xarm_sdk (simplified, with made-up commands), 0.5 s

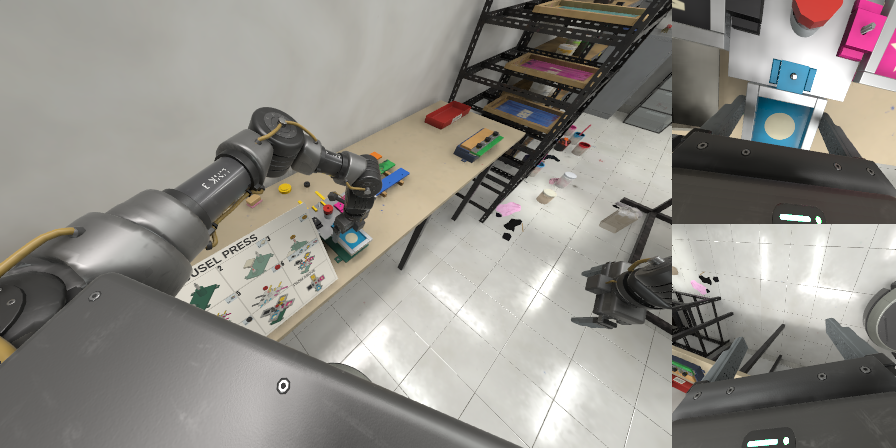R 504 -463 204, 31 -14 -94, -93 17 -33, 110. L 582 152 83, 10 16 -98, 86 -51 0, 99. Base. Head 20 52. Camera 121 26 728, 58 21 -78, 34 -94 0
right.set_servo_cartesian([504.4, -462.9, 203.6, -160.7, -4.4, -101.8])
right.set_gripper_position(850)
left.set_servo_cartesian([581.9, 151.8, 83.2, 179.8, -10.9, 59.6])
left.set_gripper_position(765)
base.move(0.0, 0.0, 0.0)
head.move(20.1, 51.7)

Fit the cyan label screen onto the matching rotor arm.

right.set_servo_cartesian([504.7, -462.7, 203.5, -160.7, -4.4, -101.8])
left.set_servo_cartesian([581.9, 152.4, 83.7, 179.8, -10.9, 59.7])
left.set_gripper_position(850)
head.move(19.9, 51.7)
